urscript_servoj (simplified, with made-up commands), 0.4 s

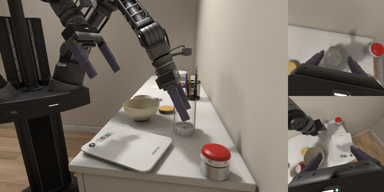R joints -69 30 -24 104 -18 32 27, 471 187 221, 46 30 -84, 54 -84 0, 110. L joints 18 27 6 99 -57 38 65, 598 401 77, 32 27 -91, 64 -77 0, 90. Torso joints 542. Camera 975 -8 282, -81 53 -27, 56 83 -4
right: servoj([-1.2088, 0.5320, -0.4108, 1.8086, -0.3191, 0.5531, 0.4673])
right: rq_move(0)
left: servoj([0.3088, 0.4778, 0.0962, 1.7273, -0.9943, 0.6595, 1.1319])
left: rq_move(47)
set_torso([0.542])

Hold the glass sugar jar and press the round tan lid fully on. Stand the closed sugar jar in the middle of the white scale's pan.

right: servoj([-1.1957, 0.5352, -0.4013, 1.8184, -0.3222, 0.5082, 0.4480])
left: servoj([0.3013, 0.4364, 0.1077, 1.7461, -0.9713, 0.6859, 1.1166])
left: rq_move(24)
